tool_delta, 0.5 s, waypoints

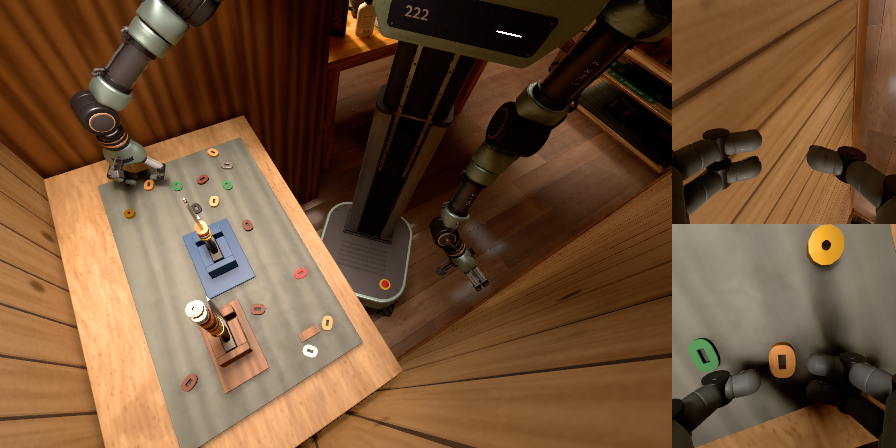R -461 746 527, 0 100 0, -99 0 -16, 33, tips 0 -26 130, 12 25 131, -12 24 131. L 519 914 330, 64 69 -34, -14 54 83, 33, tips 0 26 130, 12 -24 131, -12 -24 131. Base. Camera 1547, 8 87 49, 100 -9 0

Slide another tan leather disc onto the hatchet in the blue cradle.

R501498530499500501501t500499500i500499500m500500500 L500500500500500500499t500500500i500500500m500500500 B500500500
